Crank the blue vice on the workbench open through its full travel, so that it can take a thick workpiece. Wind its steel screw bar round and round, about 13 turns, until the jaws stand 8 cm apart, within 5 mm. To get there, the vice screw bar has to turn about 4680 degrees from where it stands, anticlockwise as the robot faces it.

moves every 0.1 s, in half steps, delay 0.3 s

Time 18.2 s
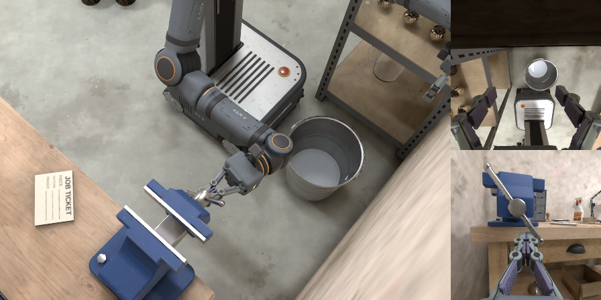C566 R486732329425474439437500578000e468745419 L642771421500600500435500424106e592726485

hold
R495494506
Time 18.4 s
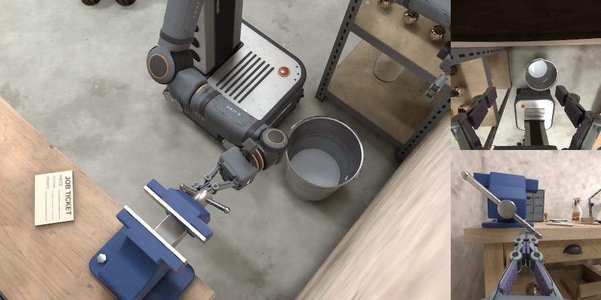C566 R485732330425474440437500578000e467745419 L642771422500600500434500424106e592726485

R483478517
R470456529
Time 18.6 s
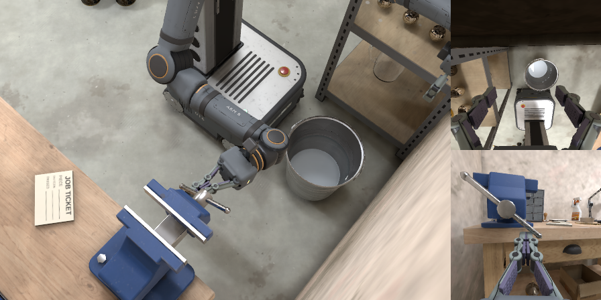C566 R485732330425474440438500578000e467745419 L642771421500600500435500424106e592726485

R463416537
R467382535
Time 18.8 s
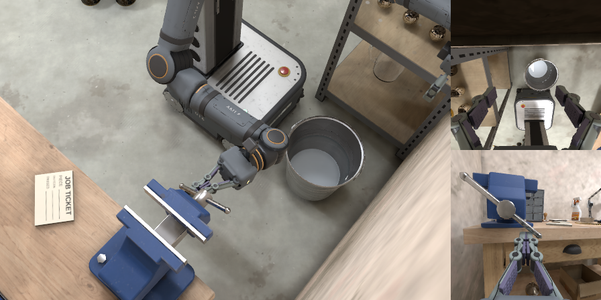C566 R484732330425474440438500578000e466744419 L642771421500600501435500424106e592726485

R491358516
R522354490
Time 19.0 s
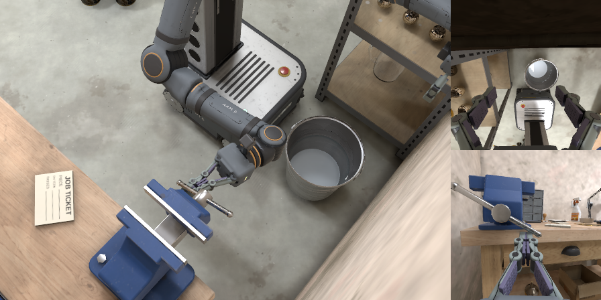C566 R482728332425474440437500578000e460741417 L642771421500600501435500424106e592726485

R559370459
R586400434
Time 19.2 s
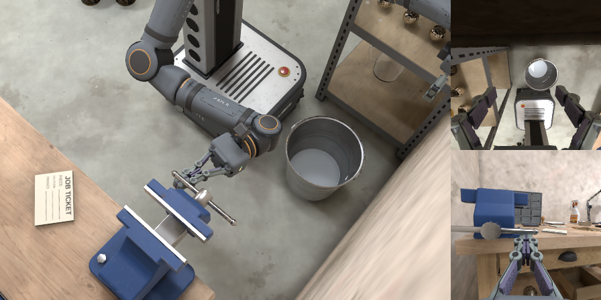C566 R480719334425475439437500578000e454733412 L642771421500600501435500424106e592726485

R604454415
R613504407 L500500500
